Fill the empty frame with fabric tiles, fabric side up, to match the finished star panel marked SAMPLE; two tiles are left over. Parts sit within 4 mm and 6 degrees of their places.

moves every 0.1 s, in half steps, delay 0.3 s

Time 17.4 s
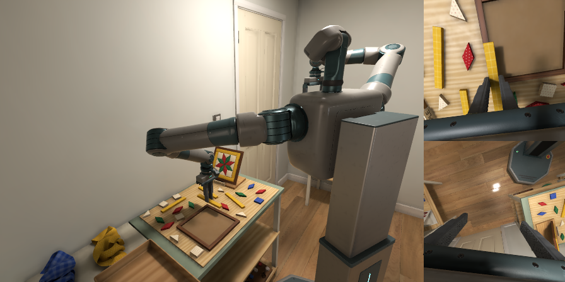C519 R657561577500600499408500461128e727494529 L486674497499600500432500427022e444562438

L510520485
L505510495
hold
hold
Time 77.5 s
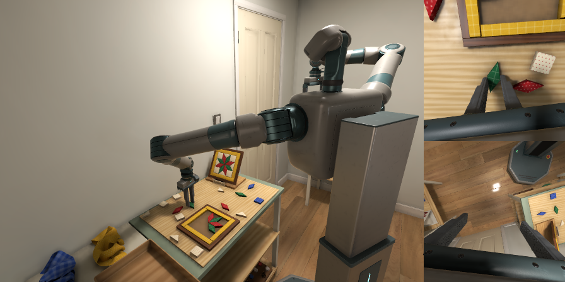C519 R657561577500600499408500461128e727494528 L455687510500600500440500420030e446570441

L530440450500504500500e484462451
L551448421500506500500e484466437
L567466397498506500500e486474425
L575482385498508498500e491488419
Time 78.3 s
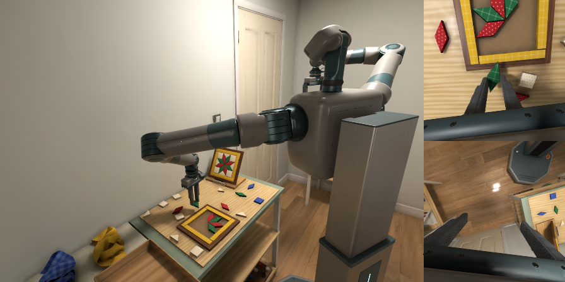C519 R657561577500600499408500461128e727494529 L467675492499600500436500423030e443563422

L524528467
L510520485
hold
hold
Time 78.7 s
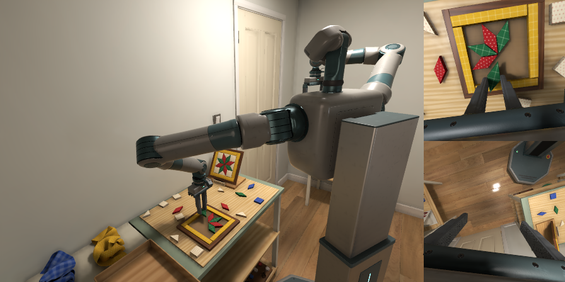C519 R657561577500600499408500461128e727494529 L476678478500600500434500425030e443564416

hold
L500502498502500502500
L500508498502502502500
L500518500
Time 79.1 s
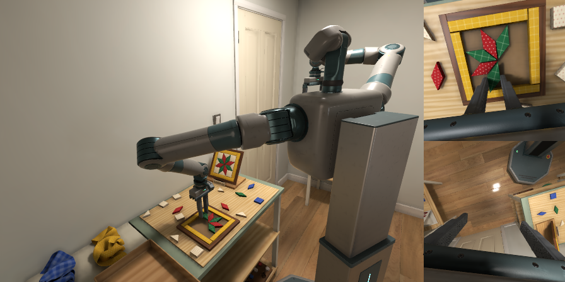C519 R657561577500600499408500461128e727494529 L477681477501600500433500425030e443565416

L500526500
L500522498
L500512498500500500510
L500504498500500500508
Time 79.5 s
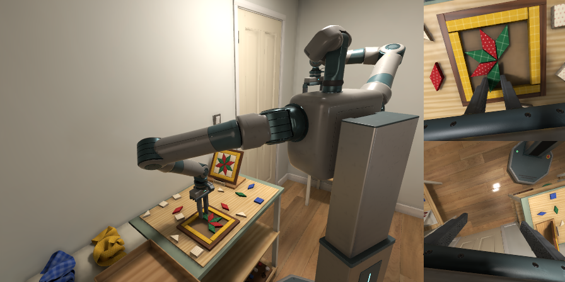C519 R657561577500600499408500461128e727495529 L477682477500600500433500426030e443565417

hold
hold
L502496498
L502484500
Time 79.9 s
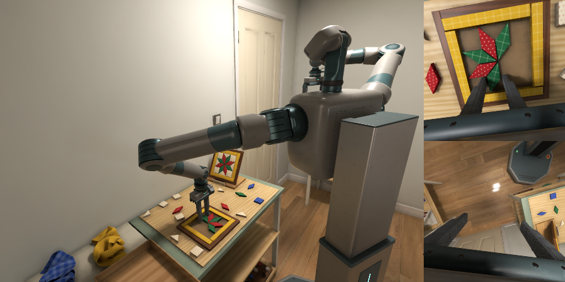C519 R657561577500600499408500461128e727494529 L477685477500600500433500426038e443567418

L506468503500500500504
L521454518500496500500
L545446536500494500500
L571456560500492500500e504506574
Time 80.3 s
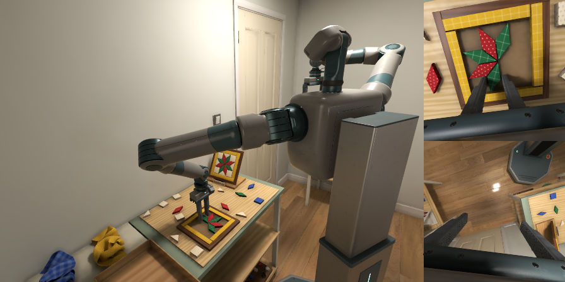C519 R657561577500600499408500461128e727495529 L477683477500600500433500426042e443566417

L589472577500490500500e511518605
L600490585500488500500e520530625
L600504585500488500500e528538626
L589520573500490500500e532542613
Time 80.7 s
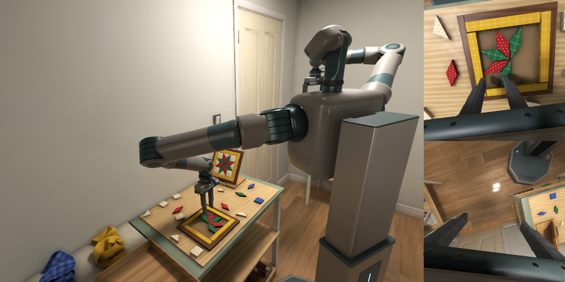C519 R657561577500600500408500461128e727494529 L485676484500600500435500424042e443566422

L571530560500492500500
L547534538502494500500
L525532518
L509520506
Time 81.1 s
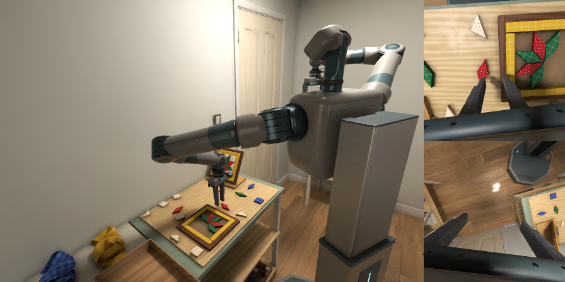C519 R657561578500600499408500461128e727494529 L502678499499600499441499419042e448573446

hold
hold
hold
L500512500
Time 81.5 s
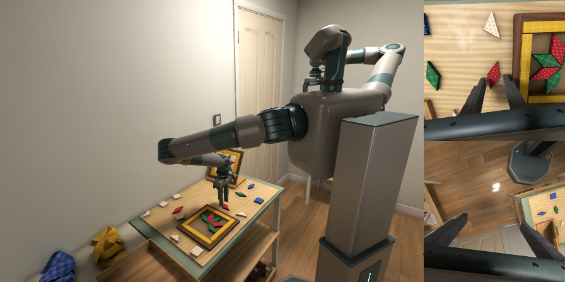C519 R657561577500600499408500461128e727494529 L506683502499600500442500418042e451577450

L498522500
L498522500
L498514498
L500506498
hold
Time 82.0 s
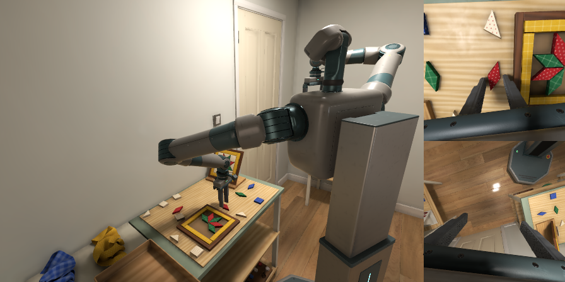C519 R657561577500600499408500461128e727494529 L506684502499600500442500418042e451578450

L500500498
L500500498500500500460
L500500498500500500460
L500500498500500498460
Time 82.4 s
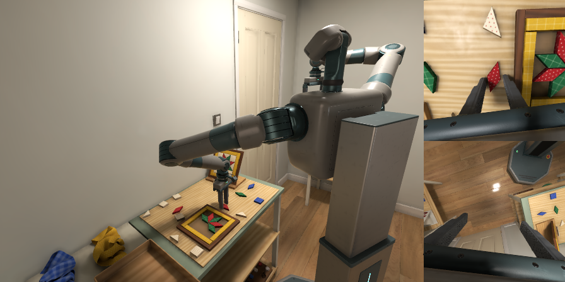C519 R657561577500600499408500461128e727494529 L505686502499600500442500418042e451579450

L500498498500500500490
L500496498500500500490
L500486498500500500490
L499472496500498500500
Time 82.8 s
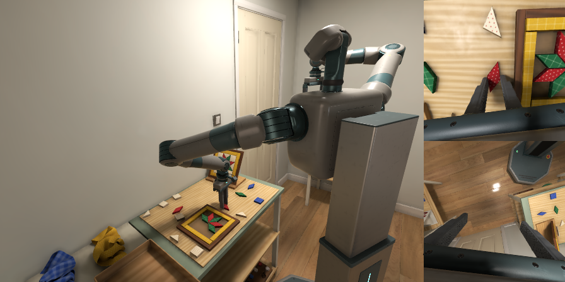C519 R657561577500600499408500461128e727494529 L505687502500600500442500418030e451579450

L488452486500492500500
L474438472500484500500e476458462
L453444454500474500500
L437460437500464500500
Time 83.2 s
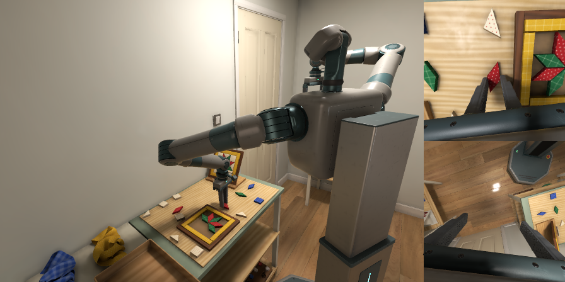C519 R657561577500600499408500461128e727494529 L505684502500600500443500418030e451578450

L427478427498458500500
L423488425498456500500
L421494424500456500500
L423498425500458500500
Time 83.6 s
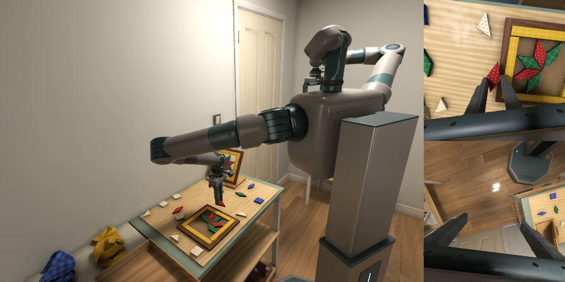C519 R657561577500600499408500461128e727494528 L497675494500600500457500410030e446572439

L423500425500458500500e493472404
L427504427500458500500e498472415
L434514435500462500500e500476427
L446524447500470500500
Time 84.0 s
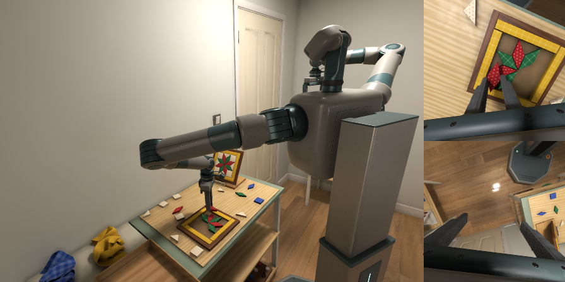C519 R657561577500600499408500461128e727494529 L484675482500600500481500402030e443567421

L465530464500480502500
L483528479
L493518491
hold
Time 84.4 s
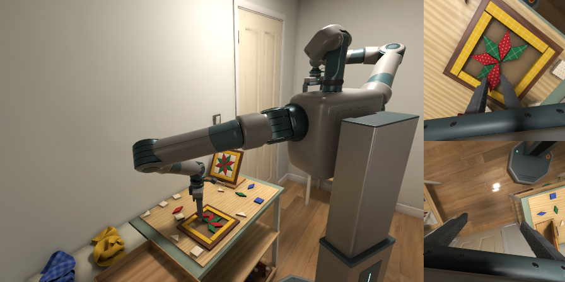C519 R657561577500600499408500461128e727494529 L473678471500600500502500400030e443563407

hold
hold
L502502498
L502506498500500498500
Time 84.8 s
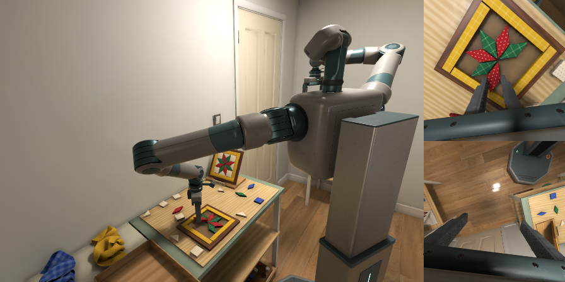C519 R657561577500600499408500461128e727494529 L471681470500600500505500400030e443564406

L502516498
L500524498
L500520498
L502512498502500500510
L502504498502500500508
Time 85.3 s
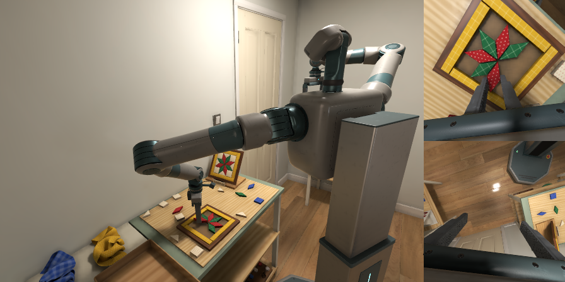C519 R657561577500600499408500461128e727494529 L471683470500600500505500400030e443565407

hold
hold
L500496500
L500482500
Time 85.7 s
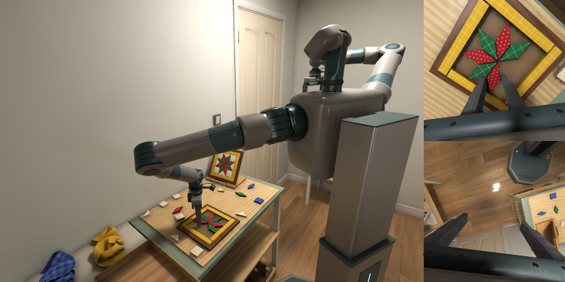C519 R657561577500600499408500461128e727494529 L471685470500600500505500400038e443566407

L506464503500502500504
L527444523500512500500
L552434545500524500500
L574442571500536500500e496504576
L588460585500544500500e499512607
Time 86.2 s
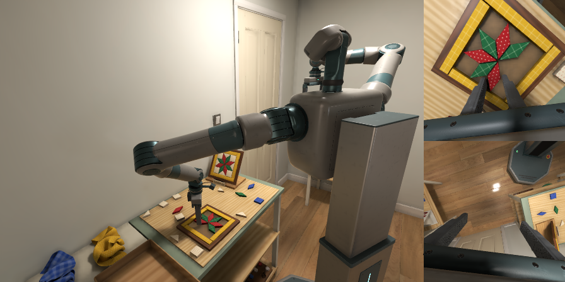C519 R657561577500600499408500461128e727494529 L471683470500600500505500400042e443565407

L596478593498548502500
L600488593500550500500
L600496593500550500500
L601498591500550500500
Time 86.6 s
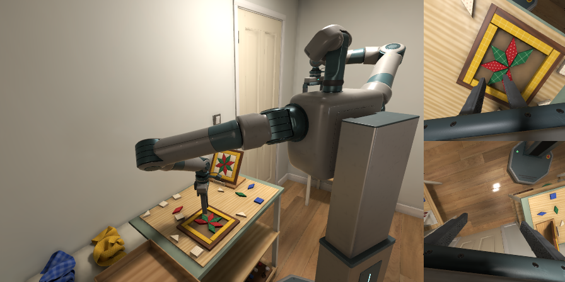C519 R657561577500600499408500461128e727494529 L482673480500600501487501401042e443565416

L600498593500550500500e538522642
L600498593500550500500e546518641
L598498593502548500500e555512638
L600500593502548500500
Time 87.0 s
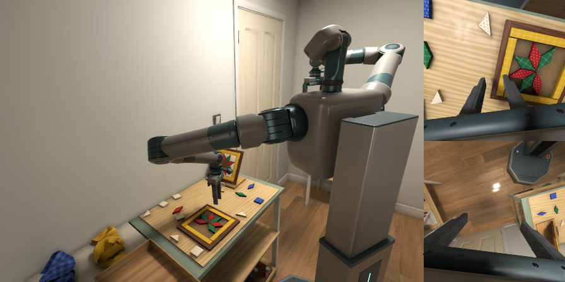C519 R657561577500600499408500461128e727494529 L501672498500600500455500411042e448571445

L600506593502548500500
L597516591500548500500
L586532581500544498500
L570546566500536498500
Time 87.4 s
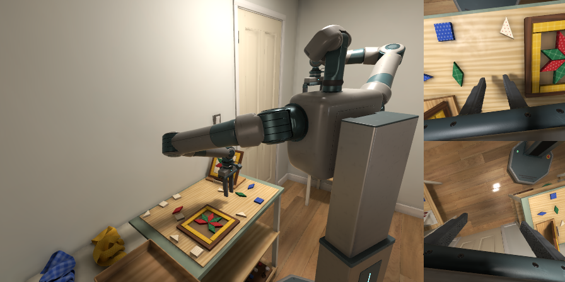C519 R657561577500600499408500461128e727494529 L516672512500600500434500425042e455573463

L546546542502522498500e551528551
L523540520502512500500
L507524505
hold
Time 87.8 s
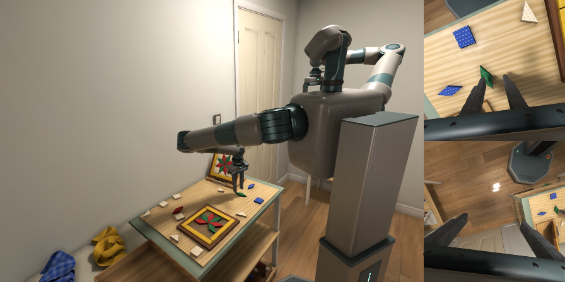C519 R657561578500600499408500461128e727494528 L531677527500600499417499445042e467578481

hold
hold
hold
L500510498
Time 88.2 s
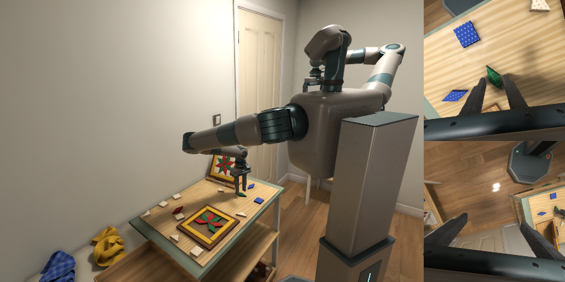C519 R657561577500600499408500461128e727494528 L534683530500600499414499449042e471580484

L498520498
L498522498
L498516498
hold
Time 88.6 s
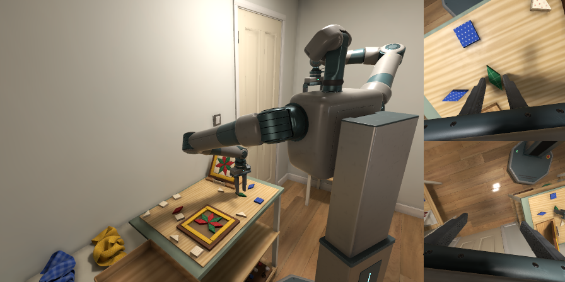C519 R657561577500600499408500461128e727494528 L534683530500600500414500449042e471581484

hold
hold
L498500498500500500460
L498500498500500500460
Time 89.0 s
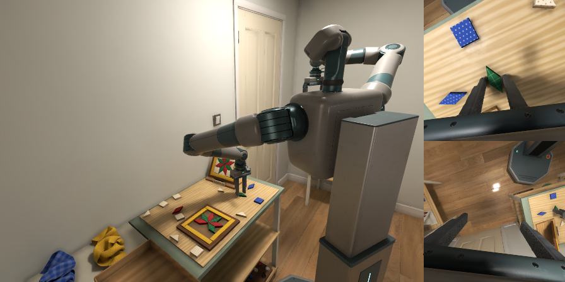C519 R657561577500600499408500461128e727494528 L534686530500600500414500449042e472583484

L498498498500500500470
hold
L500490498
L500478498
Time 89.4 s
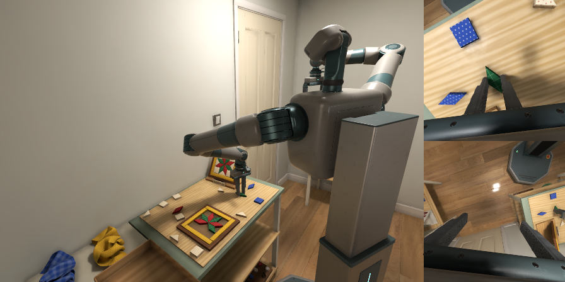C519 R657561577500600499408500461128e727494528 L534687530500600500414500449030e472583484

L492458489500496498500
L478436472500490498500
L457430451500478500500e445456453
L437440427500468500500e433458428
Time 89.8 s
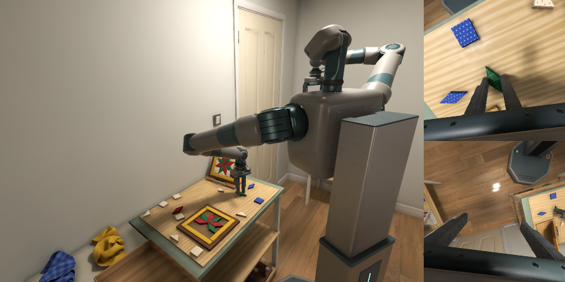C519 R657561577500600499408500461128e727494528 L534683530500600500414500449030e471581484

L421458410500460500500
L415476401498456500500
L413488399498456500500
L413496399498454500500
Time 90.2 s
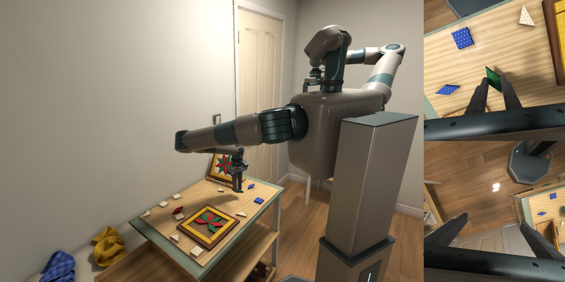C519 R657561577500600499408500461128e727494528 L526674521500600501422500438030e464576477

L413498399500454500500e449482374
L413500399500454500500
L413498399500454500500
L413500397498454500500
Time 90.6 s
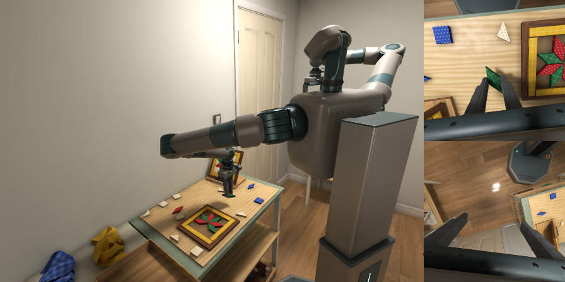C519 R657561577500600499408500461128e727494528 L512672505501600500441500419030e452573456

L413500399498454502500
L413500399500456502500
L413504399500456502500
L415510399500456500500
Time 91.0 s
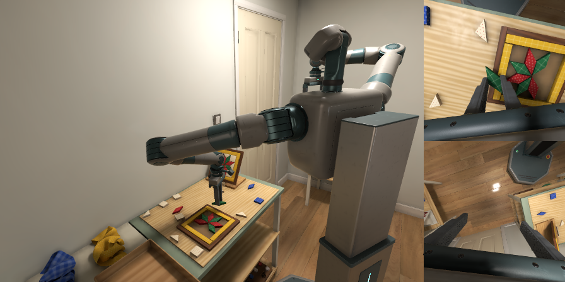C519 R657561577500600499408500461128e727494529 L497672488501600500465500406030e445570433

L422520408500458500500
L434532422500464500500
L452538444500474502500
L473536467e502500488
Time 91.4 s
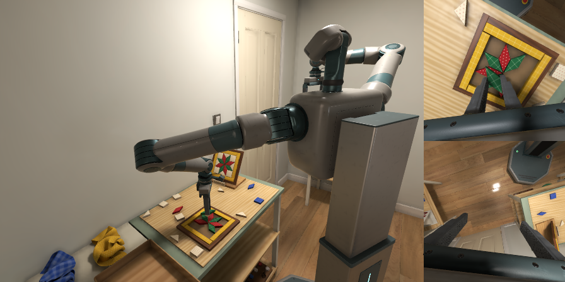C519 R657561577500600499408500461128e727494529 L482673471500600500491500400030e443565410

L488526484e499502504
L497514495500498500500
hold
hold
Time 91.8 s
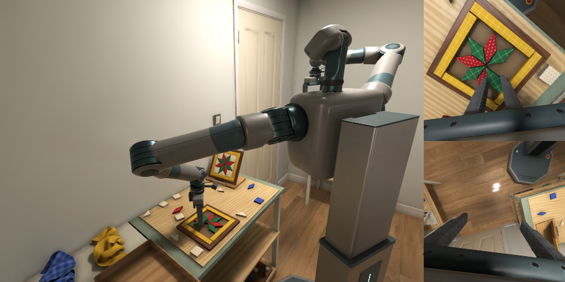C519 R657561577500600499408500461128e727494529 L474680462500600500505500400030e444563400

hold
hold
L502500498
L502504498
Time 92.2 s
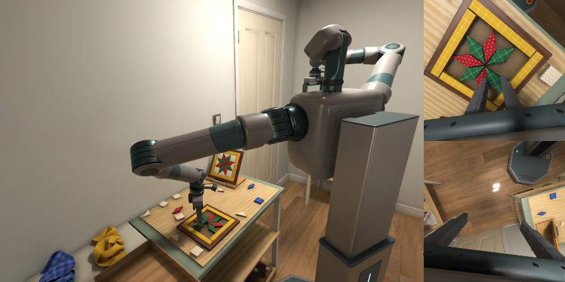C519 R657561577500600499408500461128e727494529 L474681462500600500506500400030e444563400

L502510498
L500516498
L500514498
L502508498502498500510
L502502500502498500508
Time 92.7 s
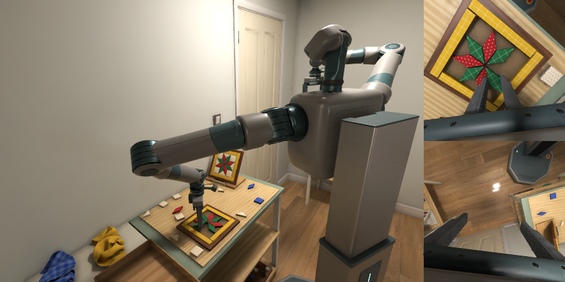C519 R657561577500600499408500461128e727494529 L474682462500600500505500400030e444563401

hold
L500498498500500500500
L500496498
L500484500500502500500
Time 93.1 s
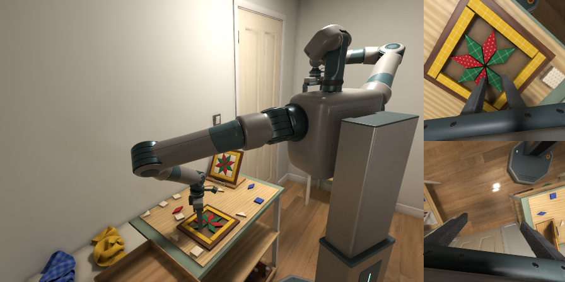C519 R657561577500600499408500461128e727494529 L474684462500600500506500400038e444564401

L498470502500506500504
L491460509500516500500
L483458518500528500500
L478466525500538500500
L473474528500542500500
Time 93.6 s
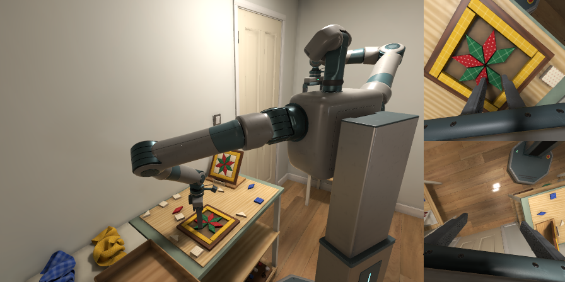C519 R657561577500600499408500461128e727494529 L473682462500600500505500400041e444563401

L471484530500546500500
L471488530500546500500
L471492530500548500500
L471494530500548500500
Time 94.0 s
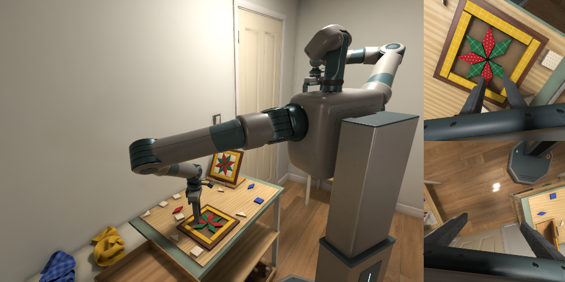C519 R657561577500600499408500461128e727494529 L470676466500600500486500401042e444561400

L471496530500548502500e495496530
L471498532500548502500
L471498530500548500500
L471498530500546500500
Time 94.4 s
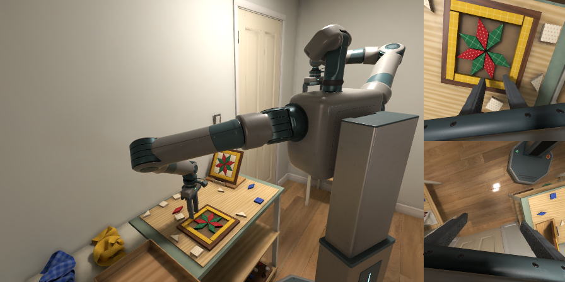C519 R657561577500600499408500461128e727494529 L465675471501600500459500409042e443561403

L473498530502546500500
L473498530502546500500
L471498530502548500500
L471498532500548502500
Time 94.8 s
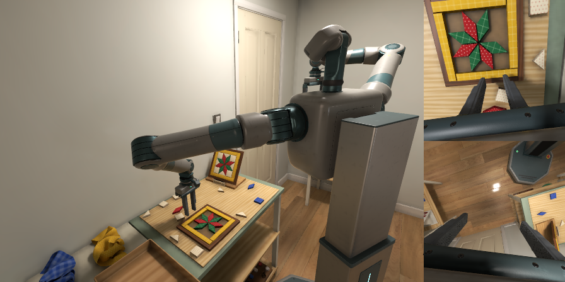C519 R657561577500600499408500461128e727494529 L460674476501600500435500424042e443560407

L471498532500548502500
L471498532500548502500
L471498530500546500500
L471498530500548500500
